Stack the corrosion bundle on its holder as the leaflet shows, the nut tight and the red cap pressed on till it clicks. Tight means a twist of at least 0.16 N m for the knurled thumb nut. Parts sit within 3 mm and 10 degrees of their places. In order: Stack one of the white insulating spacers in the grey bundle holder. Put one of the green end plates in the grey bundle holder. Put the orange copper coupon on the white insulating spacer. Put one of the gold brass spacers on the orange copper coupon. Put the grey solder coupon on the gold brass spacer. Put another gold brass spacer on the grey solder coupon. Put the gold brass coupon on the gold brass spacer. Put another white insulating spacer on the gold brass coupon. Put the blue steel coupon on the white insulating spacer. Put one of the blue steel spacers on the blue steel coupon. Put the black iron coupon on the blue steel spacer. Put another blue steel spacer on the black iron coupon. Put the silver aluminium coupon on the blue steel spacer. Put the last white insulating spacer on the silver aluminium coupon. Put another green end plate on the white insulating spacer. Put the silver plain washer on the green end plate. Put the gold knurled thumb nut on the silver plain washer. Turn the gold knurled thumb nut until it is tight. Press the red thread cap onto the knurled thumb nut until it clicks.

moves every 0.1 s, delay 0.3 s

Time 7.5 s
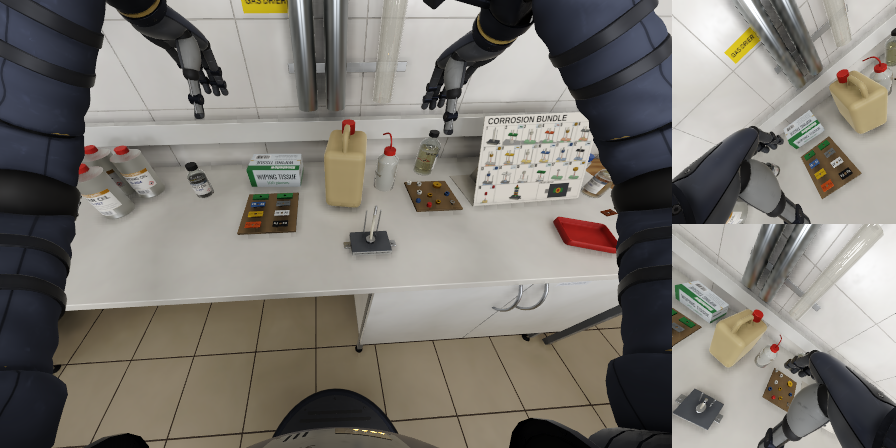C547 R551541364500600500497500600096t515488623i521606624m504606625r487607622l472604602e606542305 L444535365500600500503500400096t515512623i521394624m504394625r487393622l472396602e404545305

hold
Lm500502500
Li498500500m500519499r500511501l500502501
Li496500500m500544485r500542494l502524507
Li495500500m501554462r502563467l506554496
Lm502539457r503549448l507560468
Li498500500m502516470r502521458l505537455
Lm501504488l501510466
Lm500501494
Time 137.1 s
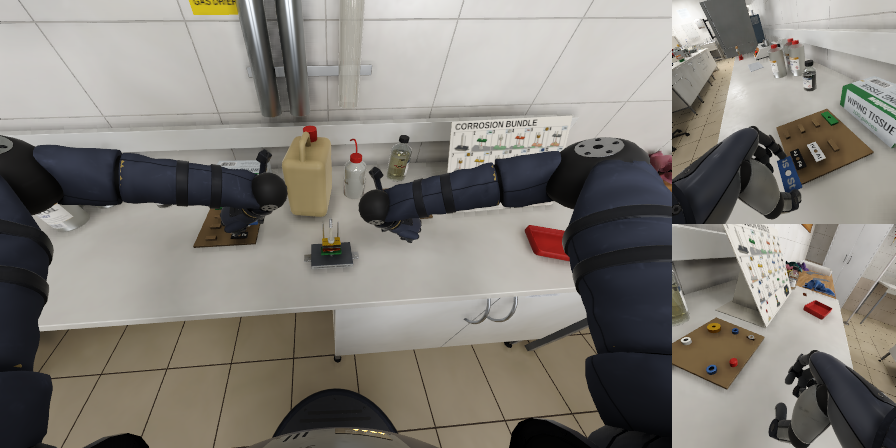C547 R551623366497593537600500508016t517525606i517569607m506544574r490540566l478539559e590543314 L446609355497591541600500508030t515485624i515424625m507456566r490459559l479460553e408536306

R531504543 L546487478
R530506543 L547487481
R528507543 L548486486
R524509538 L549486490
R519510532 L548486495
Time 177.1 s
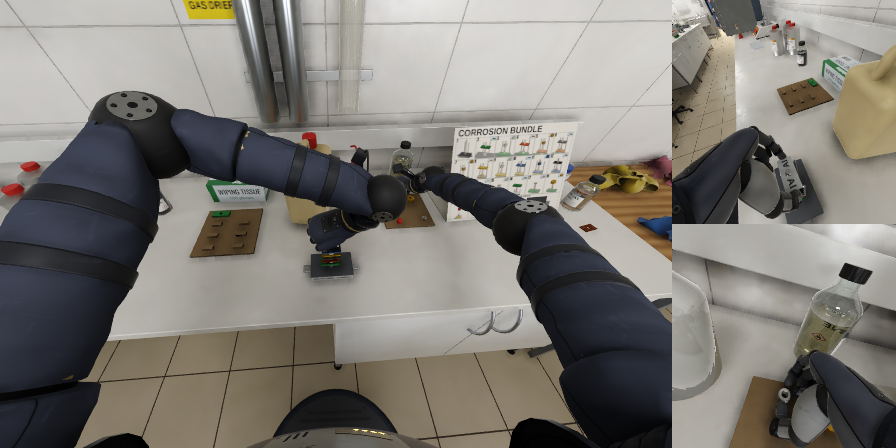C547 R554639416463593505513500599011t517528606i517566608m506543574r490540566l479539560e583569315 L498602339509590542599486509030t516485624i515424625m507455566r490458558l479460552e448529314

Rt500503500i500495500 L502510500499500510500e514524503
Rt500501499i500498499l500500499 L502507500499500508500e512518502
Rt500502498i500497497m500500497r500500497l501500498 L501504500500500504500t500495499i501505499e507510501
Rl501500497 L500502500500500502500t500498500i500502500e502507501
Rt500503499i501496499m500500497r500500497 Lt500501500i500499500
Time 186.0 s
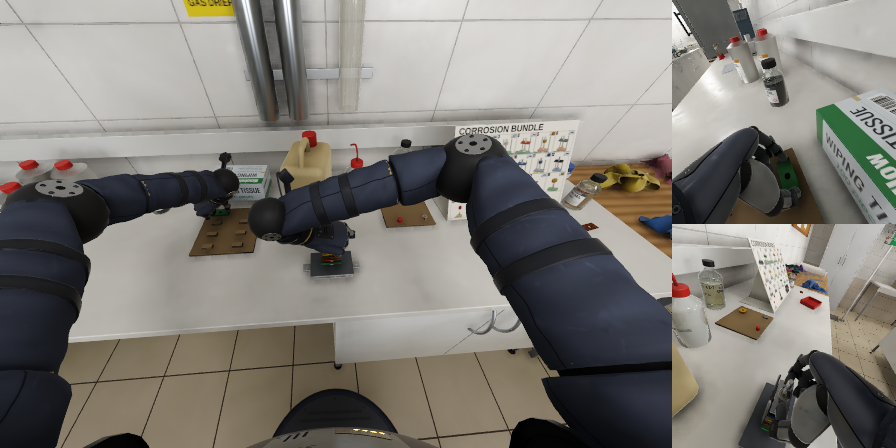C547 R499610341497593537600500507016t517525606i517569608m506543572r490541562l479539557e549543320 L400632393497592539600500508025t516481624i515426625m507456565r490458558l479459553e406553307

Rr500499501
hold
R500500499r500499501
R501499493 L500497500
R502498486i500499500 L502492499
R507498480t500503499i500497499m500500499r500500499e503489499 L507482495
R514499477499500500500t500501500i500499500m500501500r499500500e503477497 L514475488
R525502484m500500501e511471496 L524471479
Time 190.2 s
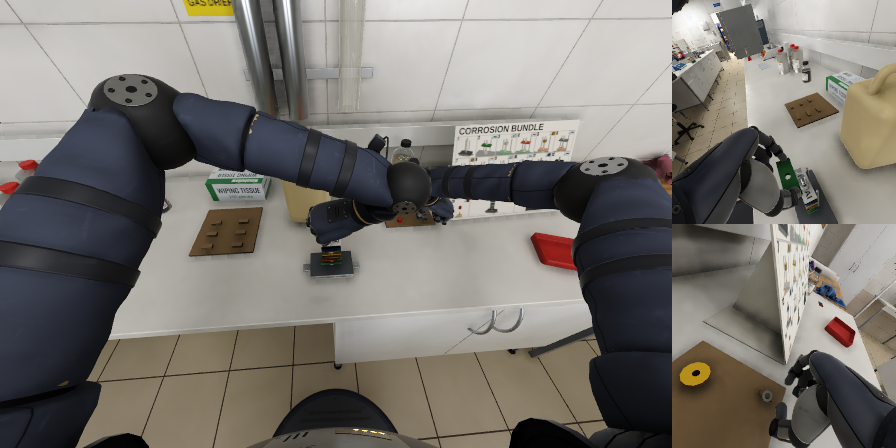C547 R581632383499599517600500508014t517526606i517568608m506543574r490540566l478539559e594548313 L498591335497592539600500509025t516481624i515427625m507456565r490458558l479459553e452525313

L500500505500500499500
L500499511500499498500
L500500513500499497500
L500501510501500497500e498494498
L500501506501500498500e500491497
L500501502500500499500e501492497
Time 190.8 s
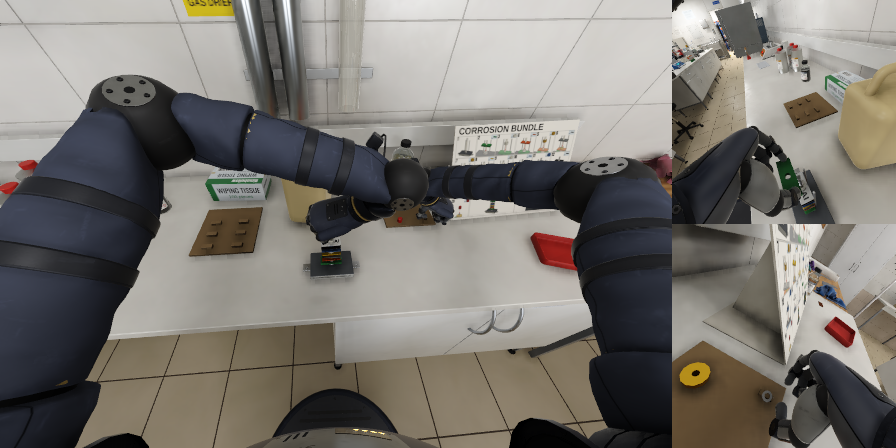C547 R581632383499599517600500508014t517526606i517568608m506543574r490540566l478539559e594548313 L498591338498592539600498510025t516481624i515427625m507456565r490458558l479459553e451525313

hold
hold
hold
hold
hold
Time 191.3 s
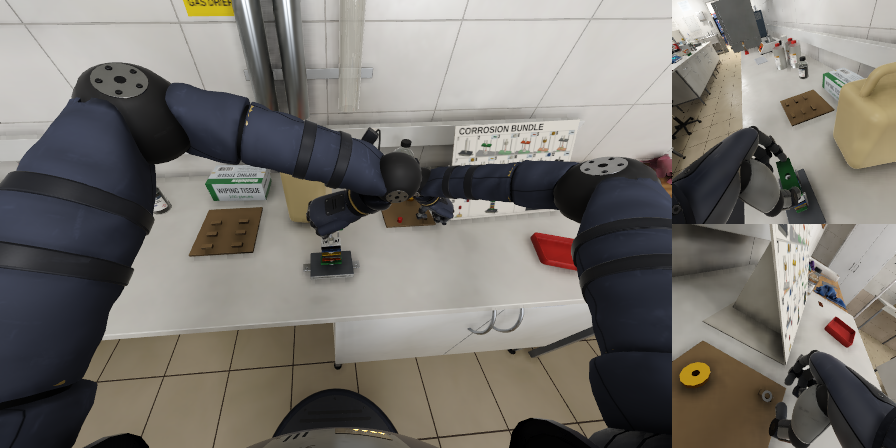C547 R581632383499599517600500508014t517526606i517568608m506543574r490540566l478539559e594548313 L498591340501592539599495509025t516481624i515427625m507456565r490458558l479459553e451522312

R499502504 L500500500
R498506508 L500501501
R498508508 L500503501
R499509507 L500504500
R499509505 L500505499
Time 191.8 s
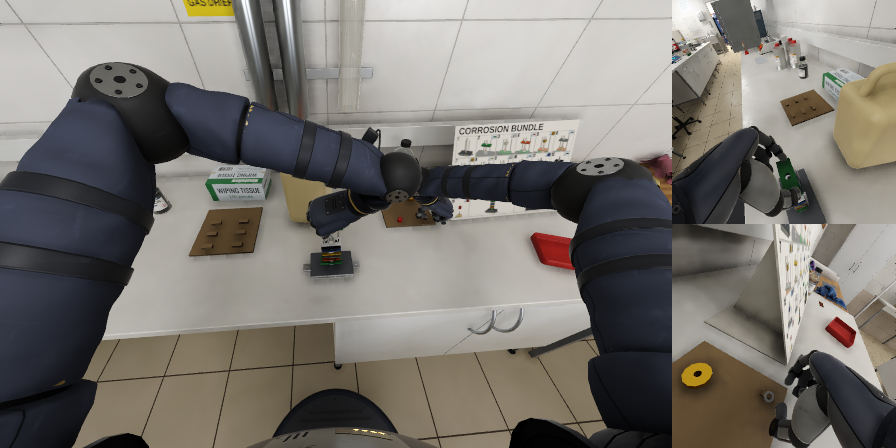C547 R580632384499599517600500508014t517526606i517568608m506543574r490540566l478539559e593548313 L498591340501592539599495509025t516481624i515427625m507456565r490458558l479459553e451522312

R500508503 L500506499
R500506501 L499507500
R500504500t501504500i501496500 L499509500e497511504
R500502500t501505500i501495500 L499512499
Ri500495500 L499513499
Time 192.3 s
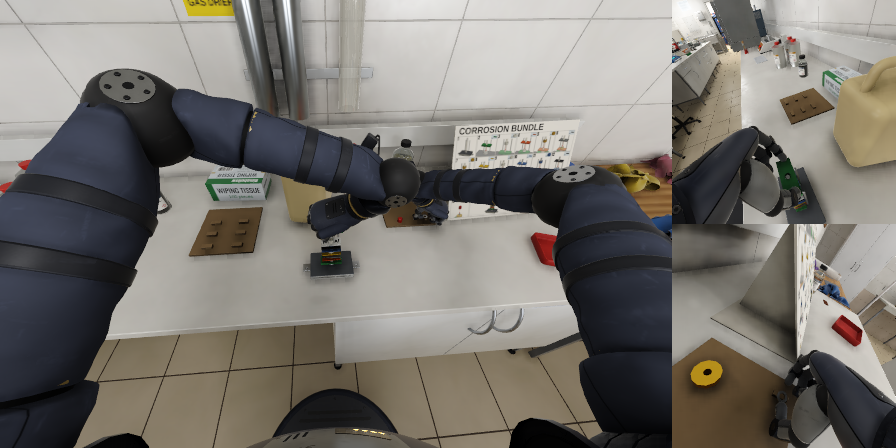C547 R580637387499599517600500508014t517526606i517568608m506543574r490540566l478539559e590552315 L498594340501592539599495509025t516481624i515427625m507456565r490458558l479459553e451524312

Rt500503500i500495500 L500511500i501505499e500511503
Ri501495500 L500509500e499512503
Rt500502500i501495500 L501506500500500502500e503512503
Rt500503500i501495500 L502503501500500505500e508510502
Rt500504500i500495500 Lt500498499i500501500m500500502r500500501l500500501
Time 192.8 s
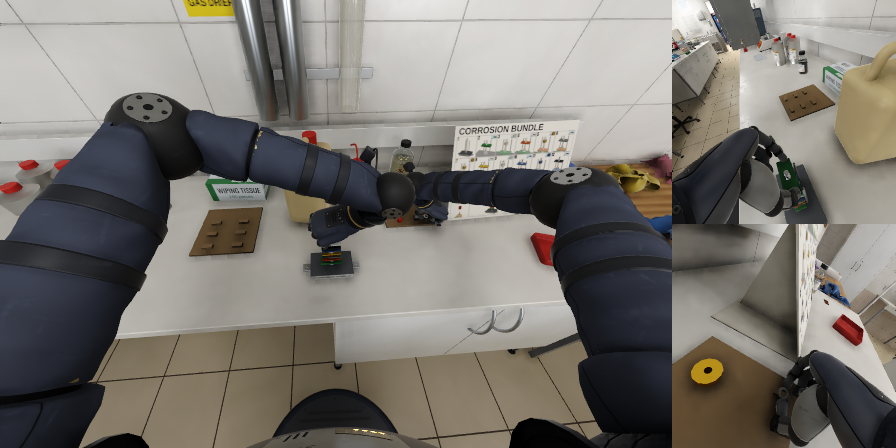C547 R580638387499598517600500508007t518531606i518561608m506543574r490540566l478539559e589553315 L498600340501592539599495509025t515482625i515427625m507456565r490458558l479459553e451529314

Rt500504500i500495500 Lt500504500i500494501m500500506r500500502l500500503
Rt500499500i500495500 Lt499508500i499489501m500500506r500501506l500501503
Rt500501499i500499499m500500499 L500500500i499490500m500500506
Rt500503498i500498498m500500497r501500497l501501498 Lt500505500m500500504r500501505l500500502
Rm500500497 Lr500500502
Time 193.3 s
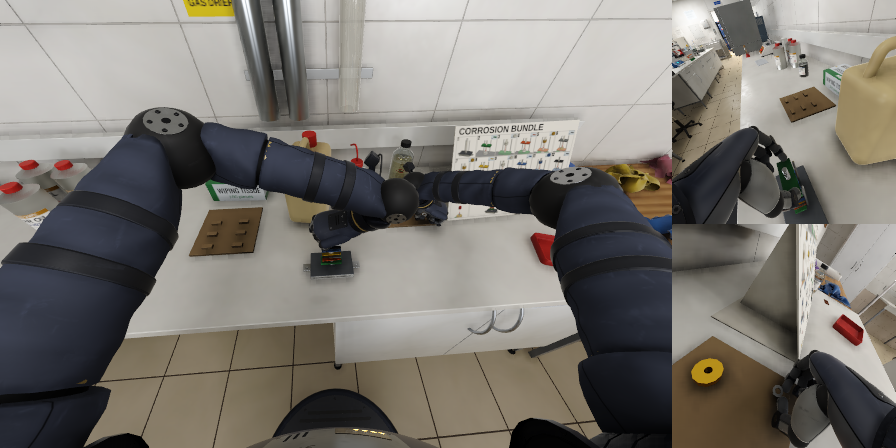C547 R580638387499598517600500509000t518534607i519554608m506543574r490540566l478539559e589553315 L498602340497592539600500510029t515484624i516424626m507456569r490459560l478460555e453534315

Rt500504499i501497499m500500497r500500497l501501497 Lr500500501l500500502
Rm500500497r500500497
Rt500503499m500500497r500500497l500500498
Rm500500497r500500497l500500498 Ll501500501
hold
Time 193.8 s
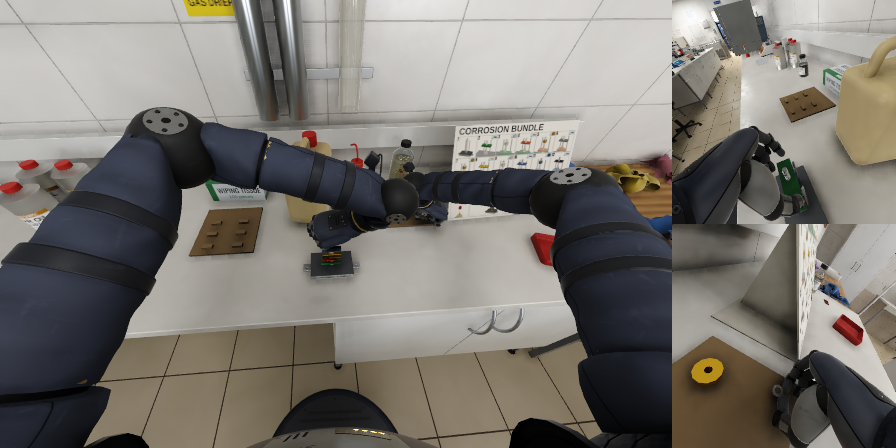C547 R580638387499599517600500508000t518534606i519554608m507544571r490540563l479540556e590553315 L498602340497592539600500510039t515491624i515416625m507456574r490460566l478460558e453533315

Ri500497498m500500497r500501498l500501498 Ll501501501
Rt500502499i500498499m500500498r500501499
Rt500501500i500499500m500500501r500500501l500500501
Rt500499500i500501500
Rt500497500i500502500
Rt500496501i500504500
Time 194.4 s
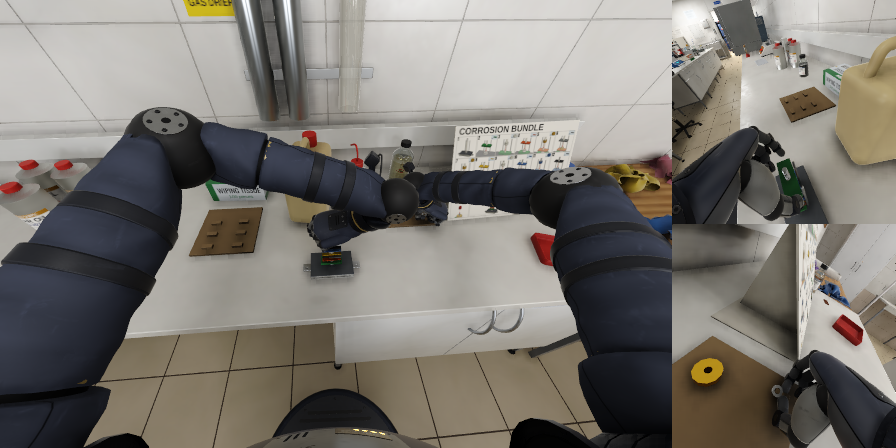C547 R580638387499599517600500508000t518534606i519554608m507544566r490541559l479541553e590553315 L498602340497592539600500509039t515491624i515416625m507456574r490460566l479461560e453533315

Rt500495500i500505500
Rt499491500i498514500m500500503r500500502l500500502
Rt499490501i498513500m500500505
Rt499491501i498510499m500500505r500500502
Rt499494501i499505500r500500502l500500502
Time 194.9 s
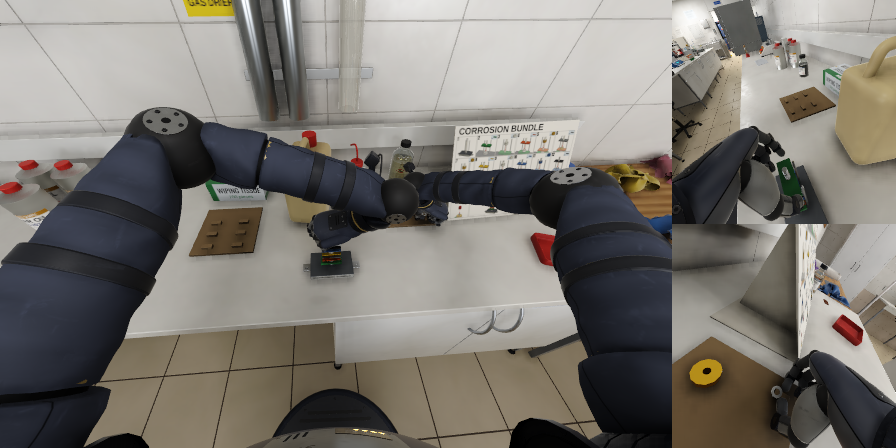C547 R580638387499599517600500508004t518531606i519557608m507544568r490540560l478540555e590553315 L498602340497592539600500509039t515491624i515416625m507456574r490460566l479461560e453533315

Rt499499500i499500500m500500502r500500504l501499503
Rt500504500i501495500m500500499r500500502l501499501
Ri501495499m500500497r500501498l501500498
Rr500500497
Rt500503500i500498500m500500497r500500497l500500498
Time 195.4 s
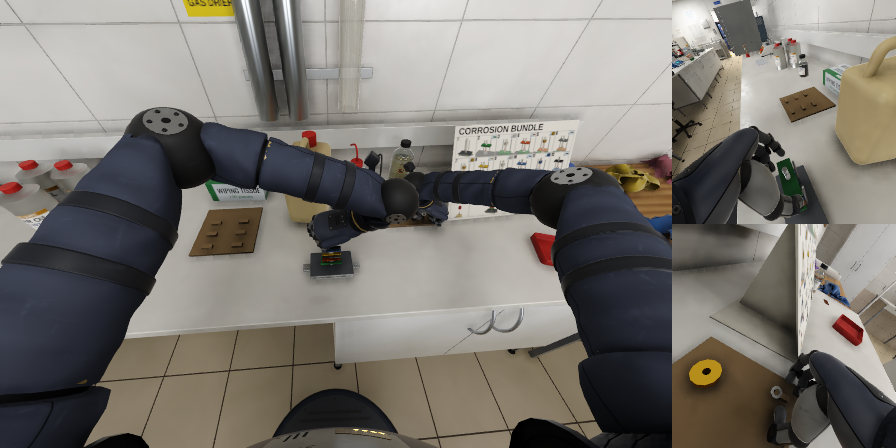C547 R580638387498599517600500508021t517521606i517571607m507543574r490540564l478540558e590553315 L498602340497592539600500509039t515491624i515416625m507456574r490460566l479461560e453533315

Rt500503499i500498500m500500497r499500497l500500498
R499500503t500504499i500498500m500500497l500500498
R498498505t500501500i499503501m500500505r500501504l500499504
R497497506t500500501r500501504
R497496505t500499501r500501504
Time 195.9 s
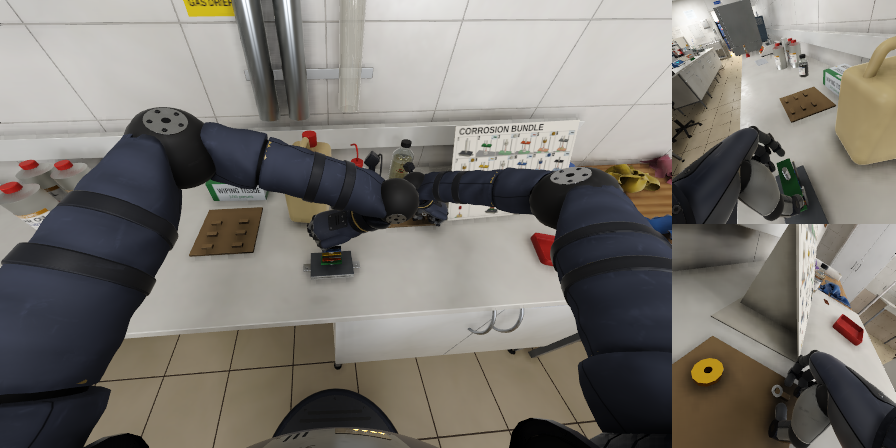C547 R580638387498599517600500508013t517526606i518565607m507544569r490540561l479540556e590553315 L498602340497592539600500509039t515491624i515416625m507456574r490460566l479461560e453533315

R498497503r500500502
R499497502
R500497501r500499501
hold
R500499500
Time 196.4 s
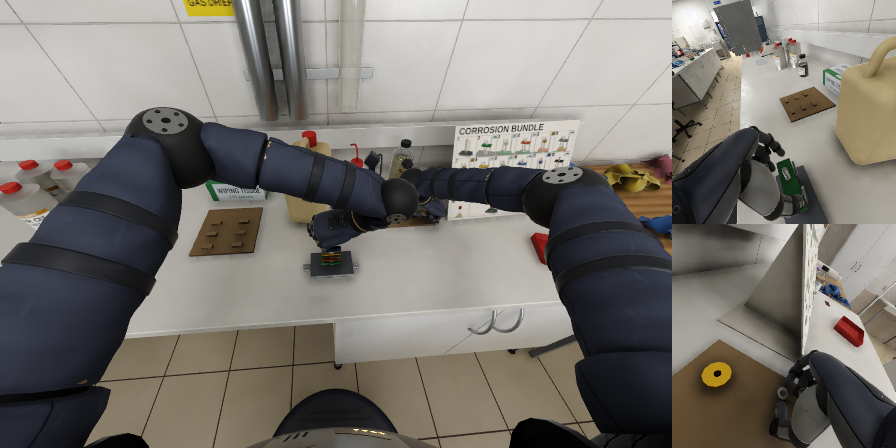C547 R579637390499599517600500508014t517527606i517568608m507544574r490541565l479539559e587553316 L498602340497592539600500509039t515491624i515416625m507456574r490460566l479461560e453533315

Rt501504500i501496500
Rt501505500i501495500
Ri500495500
Rt500502500i500495500
Ri501495500
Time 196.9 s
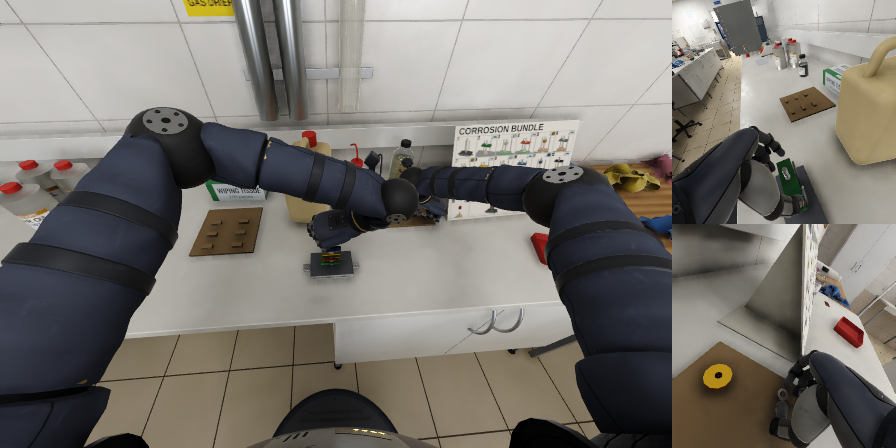C547 R579636390499599517600500508011t517529606i518566608m507544574r490540566l479539560e587553316 L498602340497592539600500509039t515491624i515416625m507456574r490460566l479461560e453533315

Rt500501500i501495500
Rt500503500i501495500
Rt500504500i500495500
Rt500501499i500498499r500500499
Rt500503497i500496497m500500497r500500497l501501498
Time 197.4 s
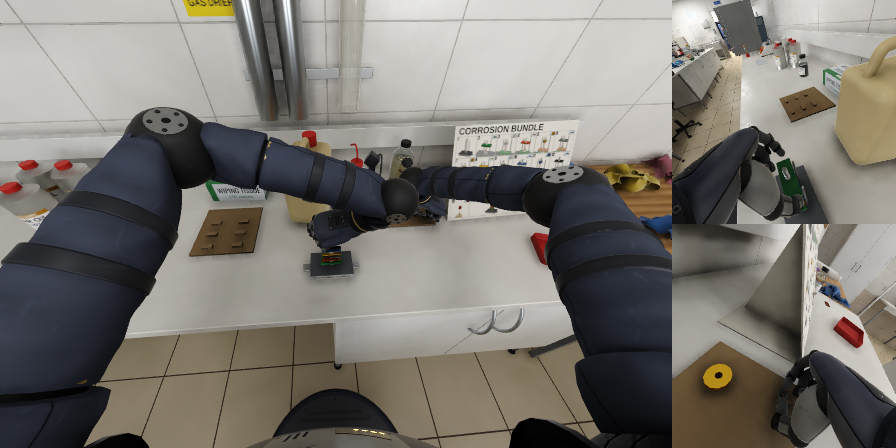C547 R579636390499599517600500508004t518532607i519558608m507544574r490540566l479539560e587553316 L498602340497592539600500509039t515491624i515416625m507456574r490460566l479461560e453533315

hold
Rt500505498i501495498m500500497r500500497l501500497
Rm500500497r500500497l500500498
hold
Ri501494497m500500497r500500497l500500498
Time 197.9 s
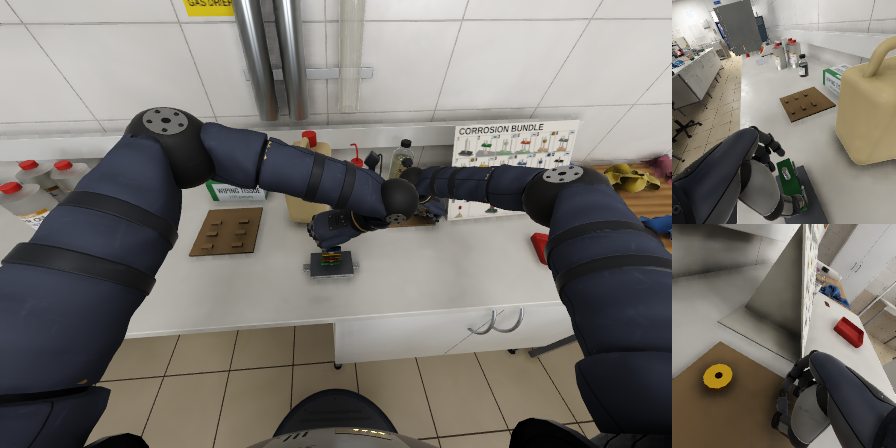C547 R579636390499599517600500508003t518533607i518558608m507544571r490540563l479539557e587553316 L498602340497592539600500509039t515491624i515416625m507456574r490460566l479461560e453533315

R500500500 L500500499
R500497500m500500497r500501498l500501498 L500499492e499505501
R499492499 L499498485e497505501
R496482496 L491496482e491497500
R491475492m500501498r500501498l500501498 L480494483e486480496
R482470484 L465493487500499500500e478465491
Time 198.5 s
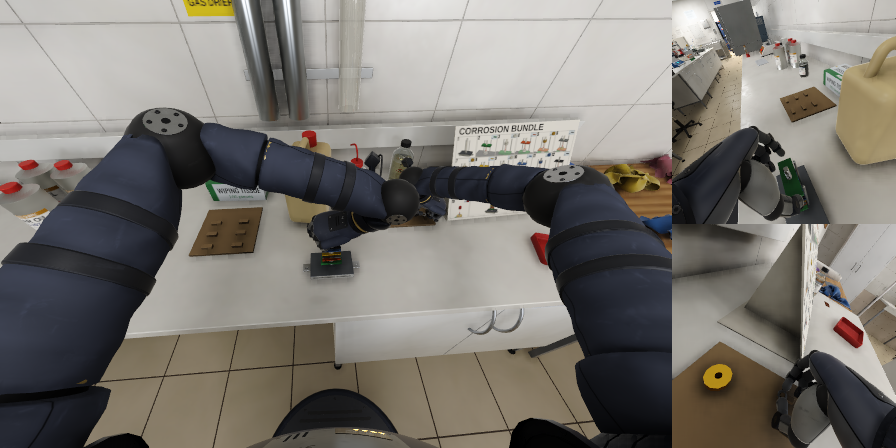C547 R579635390499599517600500508003t517533607i518558609m507544566r490541559l479540554e588552315 L498601338497592539600500509039t515491624i515416625m507456574r490460566l479461560e452534315

R475468476500501500500 L452492493e467465488
R470469473 L446492498499498500500e456475488
R467472471 L445493501499498500500e455480486
R467474470 L446493504499498501500e457480483
R466476469 L446493505500497501500e456485481
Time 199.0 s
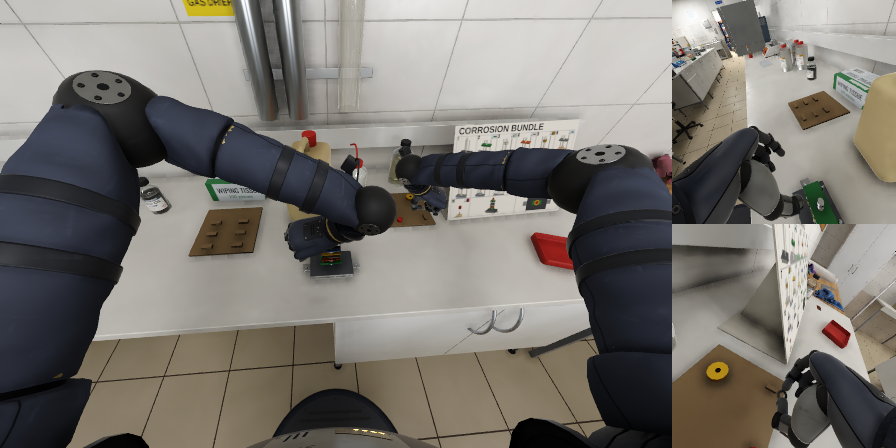C547 R571622383499598518600500508004t517533607i518558609m507545564r490542557l478541552e590543314 L484598332496592540599500510039t515491624i515416625m507456574r490460566l479461560e442523312

R465478469 L446493505500497500500e453492479
R462480470 L446493506500498500500e453496477
R459482471 L446494507500498501500e455499475
R458485471 L446494507500497501500e454506473
R458487472 L446493506500497500500e454509470
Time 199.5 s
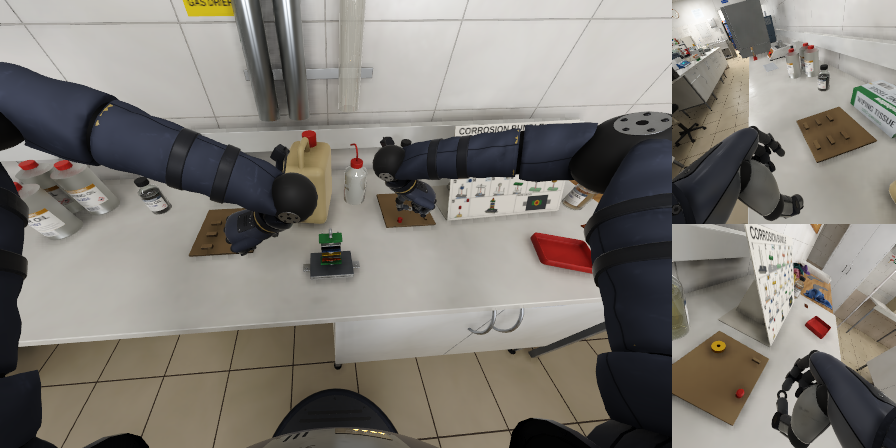C547 R554608367499598518600500508004t517533607i518558609m507545564r490542557l478541552e589533313 L455595334495592539599500514039t515491624i515416625m507456574r490460566l479461560e416514302

R457489473e465483504 L446493506500498500500
R456491474e461483503 L446494506500498501500
R455492475i501495497m500500501r499501500l500500501e462491503 L447494506500498501500
R455494476 L453494506
R457495478t500503498i501496498r500500501 L461495505e475519475
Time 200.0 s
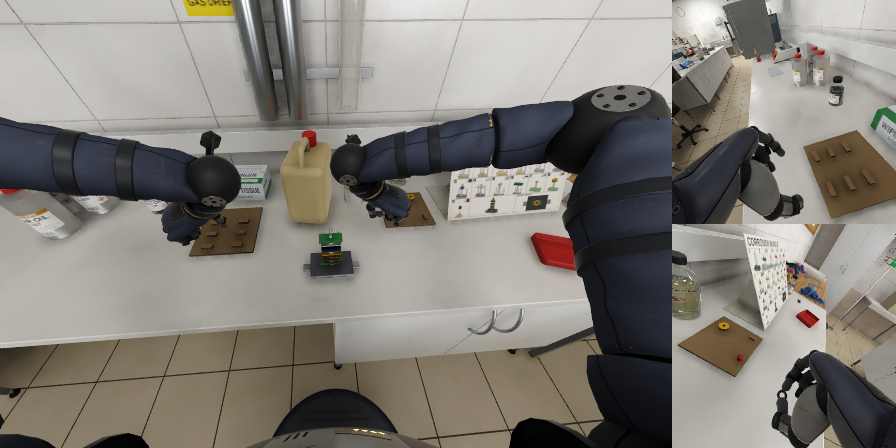C547 R531600352499598518600500508004t517533607i518558609m507545564r490542557l478541552e575526315 L425591337494592538598499518039t515491624i515416625m507456574r490460566l479461560e391517286

R461498480m500499502r500500502l501499501 L471496503501499501500e482518482
R467499484e472507501 L481498502
R477499489m500500502r500500502l501499501e480507501 L492498501
R486499493l500500501e487505501 L499499501
R494500496
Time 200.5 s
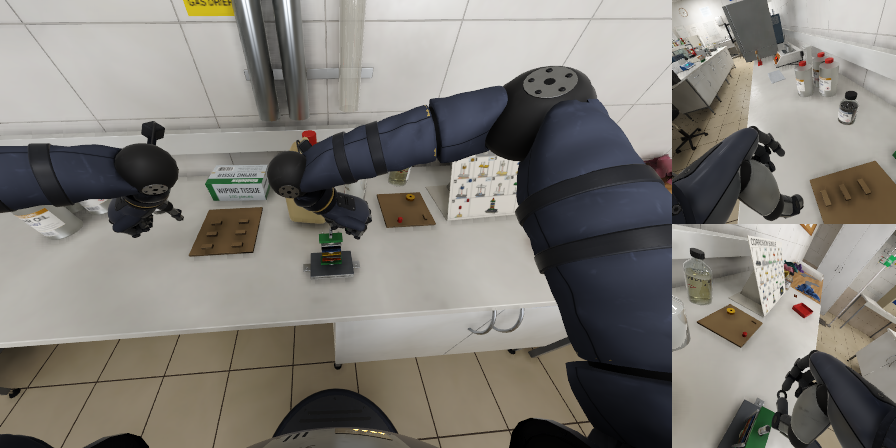C547 R508597339499598518600500508003t517533607i518558609m507544565r490542558l478541553e555524316 L402589340492592538598500520039t515491624i515416625m507456574r490460566l479461560e378524271

hold
R500500500
hold
hold
hold
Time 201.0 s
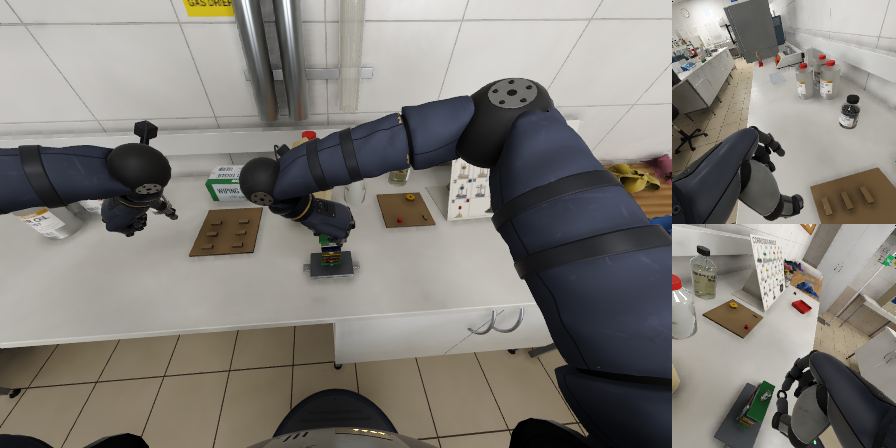C547 R500597335499598517600500508003t517533607i519558609m507544567r490542560l478540554e549527316 L399589340492592539598500520039t515491624i515416625m507456574r490460566l479461560e377525270

hold
R499500505
R499500510500501500500e500508502
R499501510e500511503
R499502508e500511503
R499501505e500507502
R499502502
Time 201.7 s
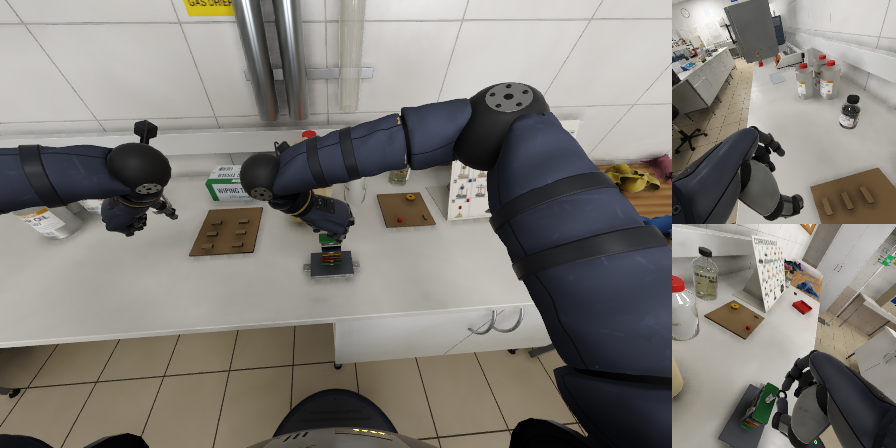C547 R500597338499599517600500507003t517533607i519558609m507544567r490542560l478540554e549528317 L399588340492592539598500520039t515491624i515416625m507456574r490460566l479461560e377524271

hold
hold
hold
hold
hold
R501500500
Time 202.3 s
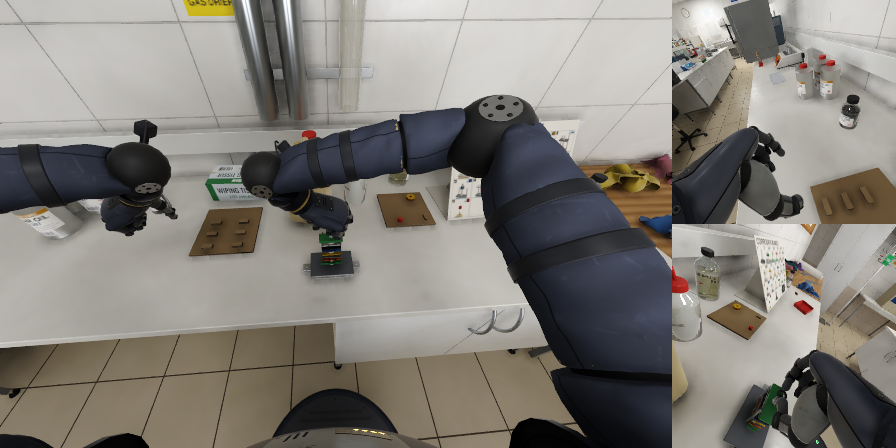C547 R499598340499598517600500507003t517533607i519558609m507544567r490542560l478540554e549531318 L399588340492592539598500520039t515491624i515416625m507456574r490460566l479461560e377524270

R501501500
R501503500
R500504500
R500505500
R500506500
R500507500
R500509500e501512503
R501513500e501513503
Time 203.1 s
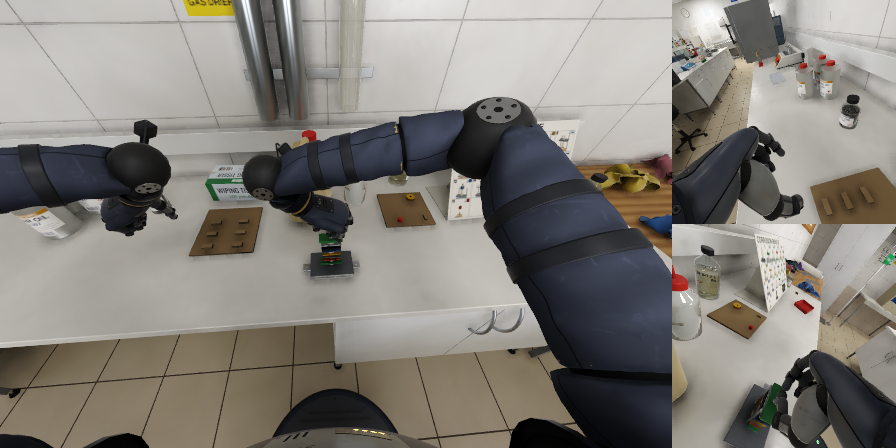C547 R500599340499598517600500507003t517533607i519558609m507544567r490542560l478540554e549532318 L399588340492592539598500520039t515491624i515416625m507456574r490460566l479461560e377524270

R501516501e499511502
R500510501i501495498e500508501 L500500500
R500505500i501496498e501510502
Rt500501500i500499500
Rt500499500i500501500
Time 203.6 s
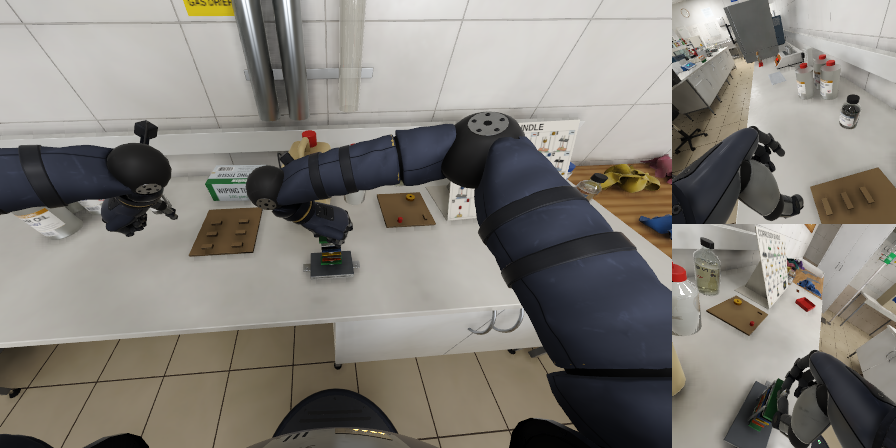C547 R500604340499599517600500507003t517533606i519558609m507544567r490542560l478540554e549536319 L399588340492592539598500520039t515491624i515416625m507456574r490460566l479461560e377525270

Rt500497501i499502500
Rt500496500i499504499
Rt500493499i499509499m500500502r500500502l500500501
Rt500496499m500499504r500498503l501499503
Rm500499505r500498503l501499504
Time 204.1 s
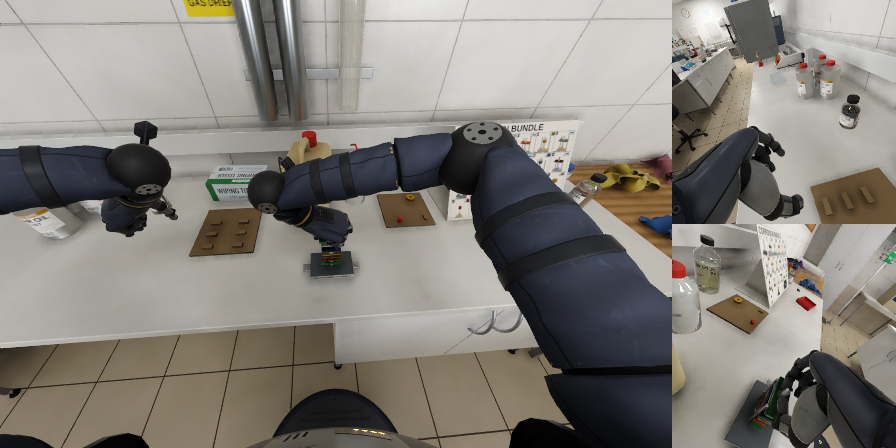C547 R500606340499598517600500507004t517532607i519559609m507544567r490542560l478540554e549539319 L399589340492592539598500520039t515491624i515416625m507456574r490460566l479461560e377525270

Rm500500504r500499503l501499503
Rl500500502
Rm499500502r500500502
Rl500500501
Rm500500501
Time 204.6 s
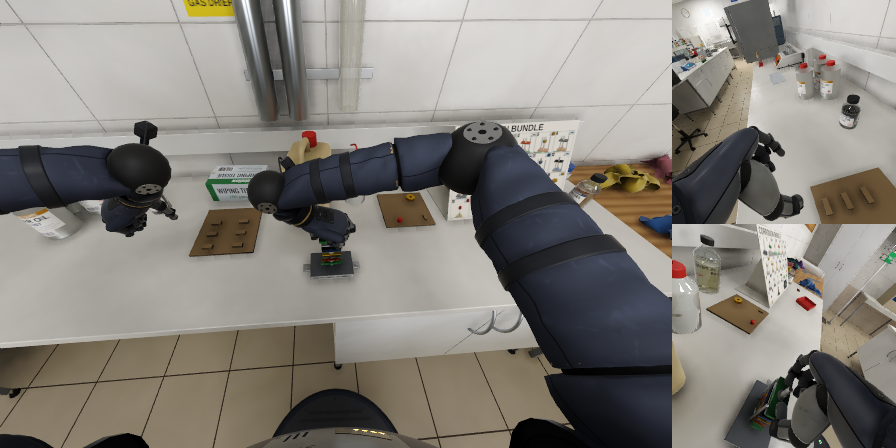C547 R500606340499598517600500507014t517526606i517568608m507544573r490540564l479539558e549539319 L399589340492592539598500520039t515491624i515416625m507456574r490460566l479461560e377525270

R500500499
R501499493e500494499
R502497486e501489498
R507495481500498500500e503483497
R513494481499497499500e510481497
R523492492499496499500e522484498
R532492506499494499500e532487498
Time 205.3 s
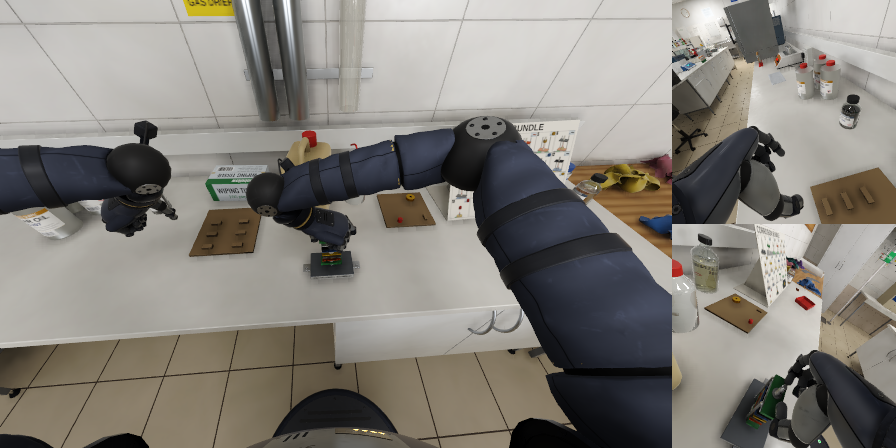C547 R500605336499598517600500507014t517526606i518568608m506544574r490540566l479539560e550534318 L399588340492592539598500520039t515491624i515416625m507456574r490460566l479461560e377525270

R538494520498491499500
R540496529498489499500
R540499535498488499500
R537501537498487499500
R536503538498486498500
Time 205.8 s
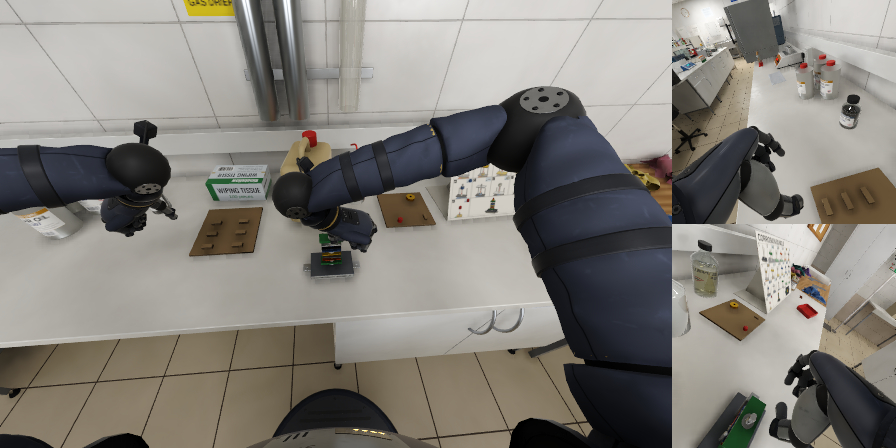C547 R513602336498599516598499518014t517526606i518568608m506544574r490540566l479539560e562528317 L399588340492592539598500520039t515491624i515416625m507456574r490460566l479461560e377525270

R536504539498485498500
R535505540498484498500
R535506540498484499500
R534506540498484499500
R533506541498484498500
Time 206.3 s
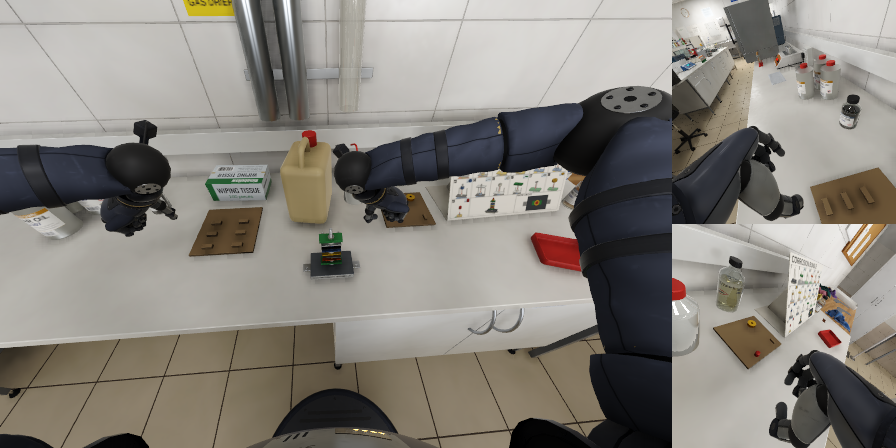C547 R534603356497599510591498542014t517526606i518568608m506544574r490540566l479539560e582528314 L399588340492592539598500520039t515491624i515416625m507456574r490460566l479461560e377525270

R533507541498485498500
R533508541498486499500
R533508541499486499500
R532508541499487499500
R532509541499488499500
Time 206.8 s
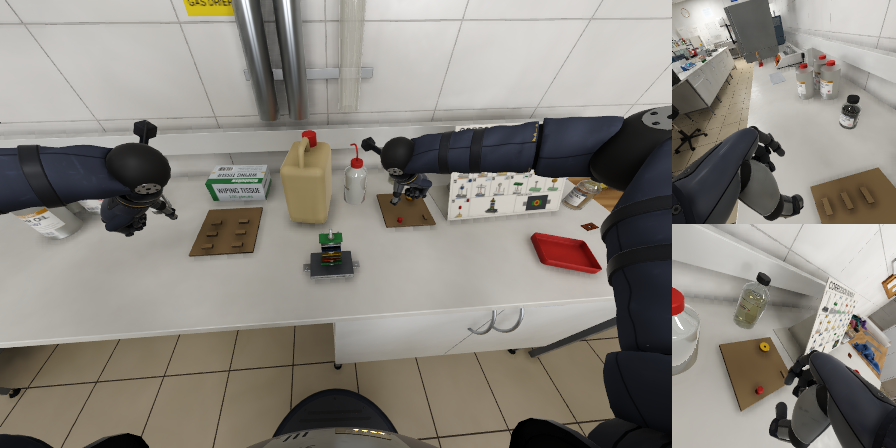C547 R552606378498600504574498567014t517526606i518568608m506544574r490540566l479539560e593532310 L399588340492592539598500520039t515491624i515416625m507456574r490460566l479461560e376525270

R530511540499489499500
R525512536500492500500
R519513530500495500500
R511512521
R503510512501499500500
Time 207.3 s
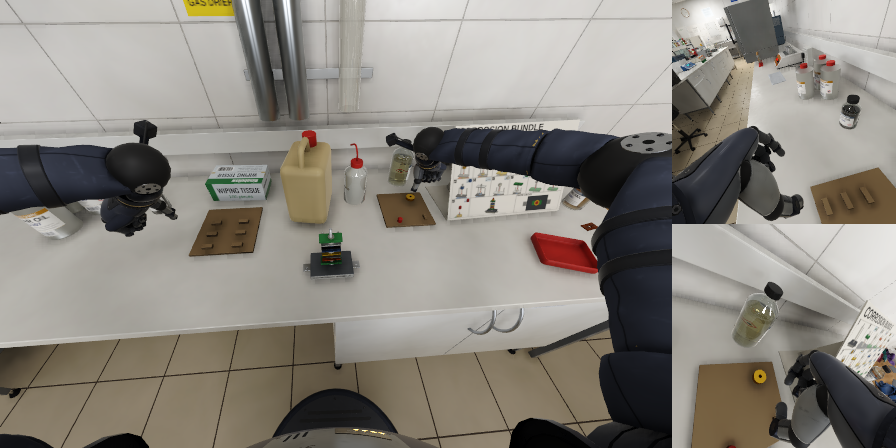C547 R572612402500600500555500583014t517526606i518568608m506544574r490540566l479539560e594542312 L399588340492592539598500520039t515491624i515416625m507456574r490460566l479461560e376525270

R499506505
hold
hold
R500500500
hold
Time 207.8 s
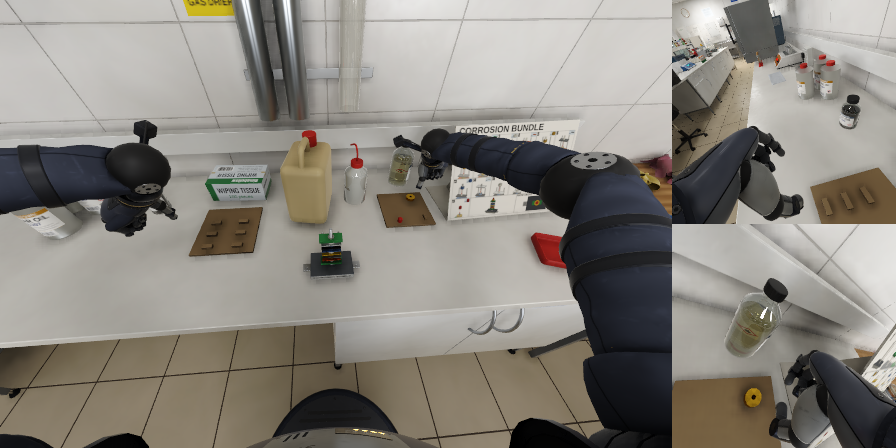C547 R576617409500600499552500585014t517526606i518568608m506544574r490540566l479539560e590547315 L399588340492592539598500520039t515491624i515416625m507456574r490460566l479461560e377525270

Rt501498504i499504506
Rt501488514i497515515
Rt500475518i497528516
Rt499468512i499530508
Rt499476503i501519500
Rt498488498i501508498
Rt498494498
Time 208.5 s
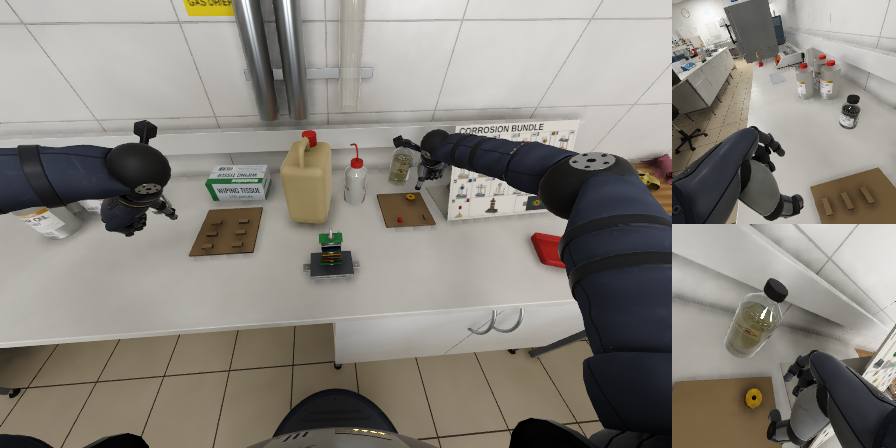C547 R576617410500600500552500585045t518507624i514592625m506544574r490540566l479539560e589547315 L399588340492592539598500520039t515491624i515416625m507456574r490460566l479461560e377525270

hold
Rt499504501i500495501
R501504500t500517502i500483502
R502509499t500517501i500483501
R501516499t500512500i500486500
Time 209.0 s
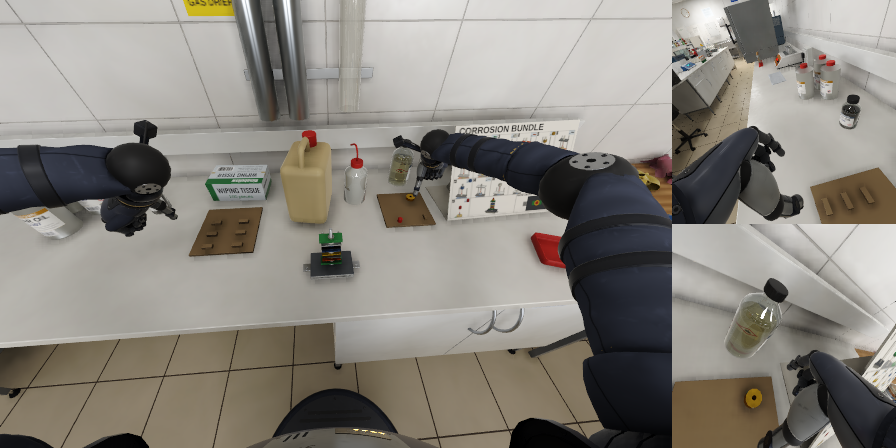C547 R576617410500600500552500585071t515488623i515605623m506544574r490540566l479539560e589547315 L399588340492592539598500520039t515491624i515416625m507456574r490460566l479461560e377525270

R500521500t500510500i500488500
R499519501t500508500
R498513501t500507500m500500499r500500499l500500499
R498506501t499500500m499500500r500500501l501500500
R499502500t500503500i500496500l500500501
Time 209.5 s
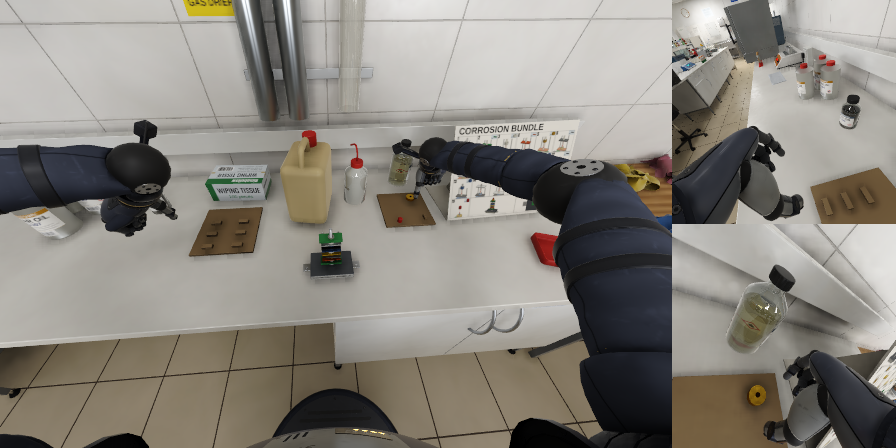C547 R576623410500600500552500585041t515508624i515583625m506544575r490540566l479539560e589551315 L399588340492592539598500520039t515491624i515416625m507456574r490460566l479461560e376525270

Rt500503500r500500501l500500501
Rt501504500m501500500
Rt500501500i500499500
Rt500505499i500495499m500500499r500500498l500500499
Rt500501500i500499500m499500500r500500499
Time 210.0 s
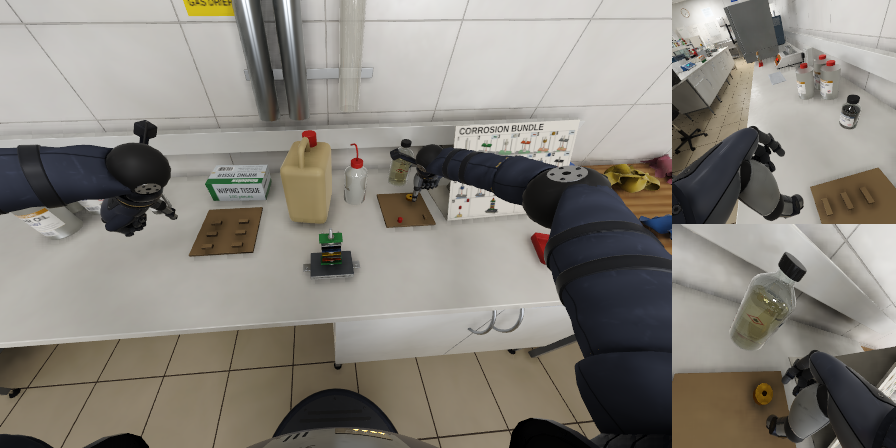C547 R576627410500600500552500585028t515516625i515576625m506544574r490540567l479539560e587553316 L399588340492592539598500520039t515491624i515416625m507456574r490460566l479461560e377525270

Rt500505500i500496500m500500499r500500499
Rt500500501i500502500m500500501r500500501
hold
Rt500499500
R497502502
R494505504
R492508505
R493509505
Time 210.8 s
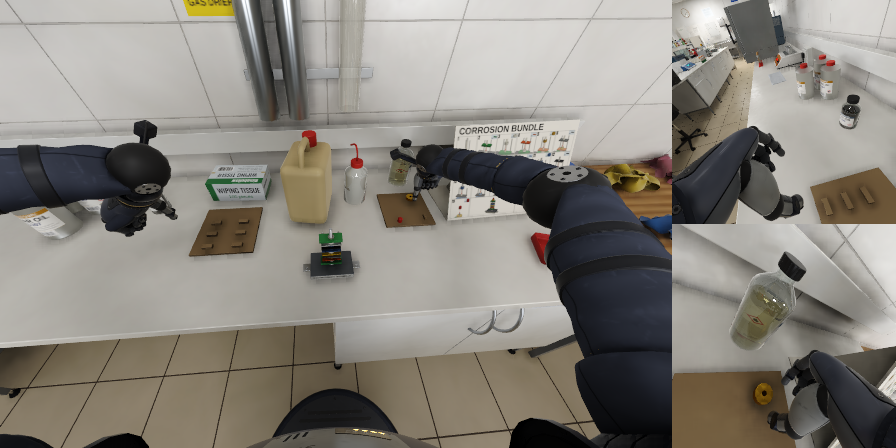C547 R576627410500600500552500585025t515519625i515574625m506543575r490540566l478539559e587553316 L399588340492592539598500520039t515491624i515416625m507456574r490460566l479461560e377525270

R495509504
R497508502
R498506501
R500504500
R500503500
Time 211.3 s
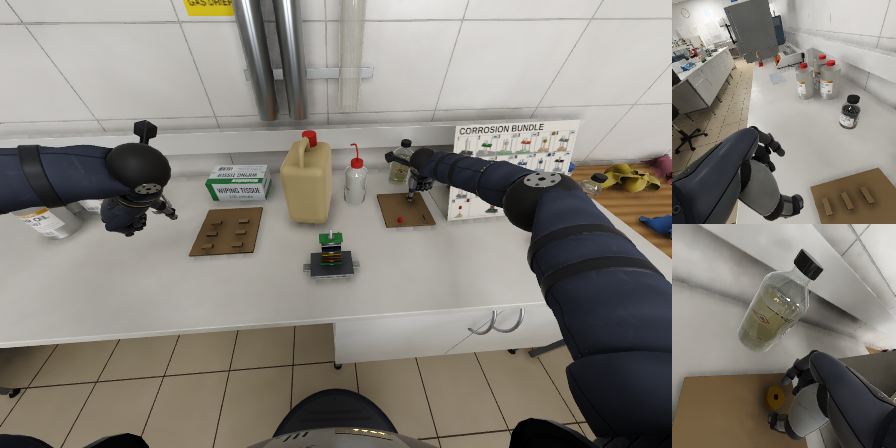C547 R572631412500600500552500585025t515519625i515575625m506543575r490540566l478539559e582557317 L399588340492592539598500520039t515491624i515416625m507456574r490460566l479461560e377525270

hold
hold
Rt500503500i500499501
Rt500506500i500497501
Ri500496500
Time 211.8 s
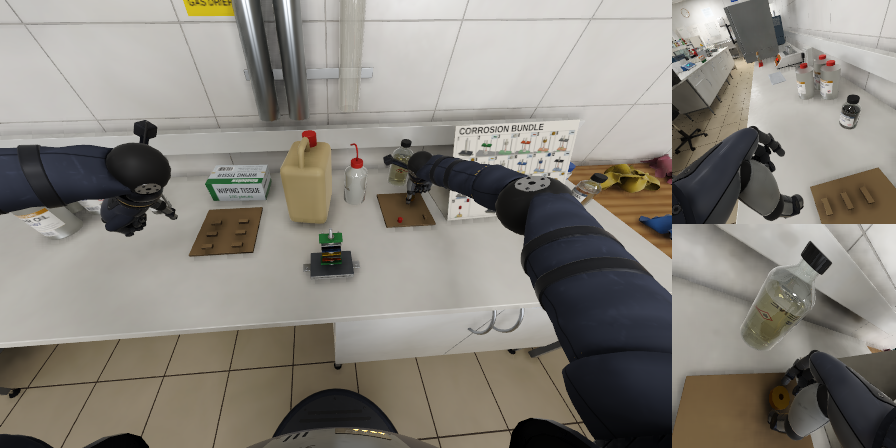C547 R572633413500600500552500585025t515519625i515575625m506543575r490540566l478539559e580559317 L399588340492592539598500520039t515491624i515416625m507456574r490460566l479461560e377525270

Rt500505500i500494500
Rt500499500i500494500
Ri500495500
Ri500493500
Rt500504499i500496499
Rt500509499i500493498m500500498r500501498l501500499
